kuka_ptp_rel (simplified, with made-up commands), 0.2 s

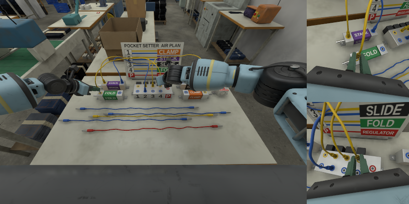R joints 112 20 -107 81 51 -44 63, 680 -49 895, 64 23 -73, 34 -94 1, 12. L joints 112 63 -107 94 84 -27 4, 619 336 894, 60 -34 -73, -50 -87 0, 12. Torso joints 431. Base. Head 0 52. Camera 176 0 1333, 61 0 -79, 0 -100 0

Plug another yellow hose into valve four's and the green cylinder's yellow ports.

R: PTP_REL {A1 -0.49, A2 -0.14, A3 -0.03, A4 -0.71, A5 0.50, A6 0.38, A7 -0.62}
R: GRIP(0.0)
L: PTP_REL {A1 -0.54, A2 -0.46, A3 0.02, A4 -0.72, A5 0.63, A6 0.00, A7 -0.58}
L: GRIP(0.4)
